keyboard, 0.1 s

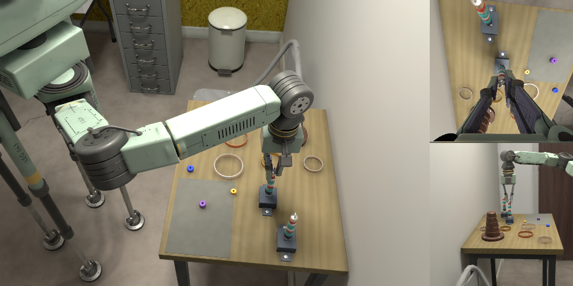R 150 734 533, 0 100 0, -100 0 0, 13. Base. Camera 875, 1 77 64, 100 -1 0

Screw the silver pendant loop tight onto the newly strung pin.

> e11 x13
